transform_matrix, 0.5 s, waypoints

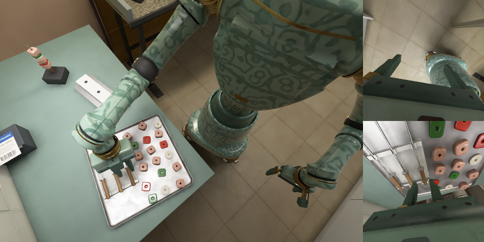R 623 -205 825, 17 30 -94, -87 50 0, 30. L 305 323 674, 0 0 -100, 0 -100 0, 110. Base. Camera 606 -28 1413, -37 -19 -91, -54 84 5
right matrix: -0.472 -0.865 0.171 0.623 -0.812 0.502 0.298 -0.205 -0.343 0.002 -0.939 0.825; gripper: 0.030
left matrix: 1.000 0.000 -0.001 0.305 0.000 -1.000 0.000 0.323 -0.001 0.000 -1.000 0.674; gripper: 0.110
base: 0.000 0.000 0.000

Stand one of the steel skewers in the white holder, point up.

right matrix: -0.470 -0.865 0.177 0.623 -0.813 0.502 0.296 -0.205 -0.345 -0.004 -0.939 0.781
